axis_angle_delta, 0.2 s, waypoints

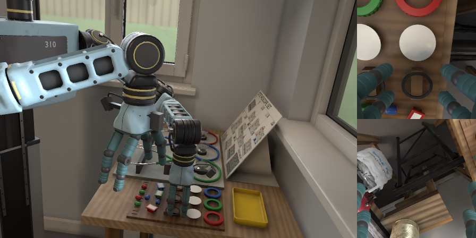R 535 -69 244, 0 0 -100, 0 100 0, 112, tips 19 -66 131, 19 66 131, -19 66 131, -19 -66 131. L 513 156 32, 0 0 -100, 47 -88 0, 53, tips 18 35 131, 19 -34 131, -19 -35 131, -19 35 131. Base. Camera 868 -474 522, -49 81 -31, 83 54 9

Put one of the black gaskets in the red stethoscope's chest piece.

right position: 0.0 0.0 0.0
left position: 0.5 0.2 -1.2; rotation: 0.06 -1.00 0.04 0.4; gripper: 5.3; thumb: 0.0 0.0 0.0; index: 0.0 0.0 0.0; middle: 0.0 0.0 0.0; ring: 0.0 0.0 0.0
base: 0.0 0.0 0.0
